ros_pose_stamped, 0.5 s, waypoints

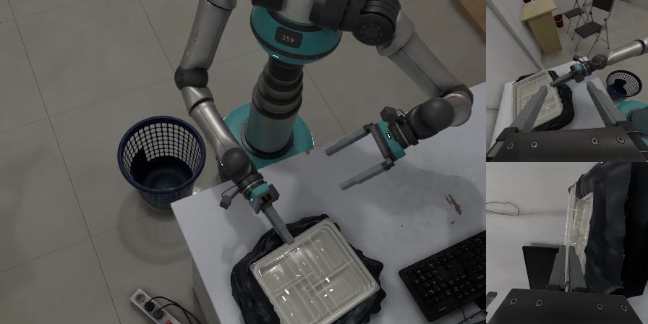R 508 167 853, 60 80 -4, -2 -3 -100, 6. L 369 210 1008, 52 -62 -58, -82 -56 -14, 80. Camera 920 104 1985, -44 -8 -89, -34 94 8
right_pose: {position: {x: 0.5078, y: 0.1669, z: 0.8526}, orientation: {x: -0.684, y: 0.228, z: -0.221, w: 0.656}}
right_gripper: {position: 0.0056}
left_pose: {position: {x: 0.3686, y: 0.2105, z: 1.0085}, orientation: {x: 0.771, y: -0.443, z: 0.429, w: 0.157}}
left_gripper: {position: 0.0800}

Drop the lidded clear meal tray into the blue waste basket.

right_pose: {position: {x: 0.5071, y: 0.1652, z: 0.8909}, orientation: {x: -0.685, y: 0.228, z: -0.220, w: 0.656}}
right_gripper: {position: 0.0000}
left_pose: {position: {x: 0.3687, y: 0.2105, z: 1.0085}, orientation: {x: 0.771, y: -0.443, z: 0.429, w: 0.157}}
